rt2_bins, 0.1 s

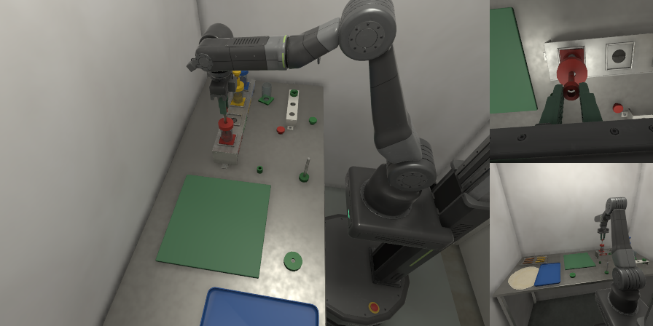R 629 -126 228, -1 0 -100, 0 -100 0, 19. Base. Camera 433 556 824, 12 -61 -78, -99 -17 -2

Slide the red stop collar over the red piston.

0 128 128 124 128 128 128 255 128 128 128
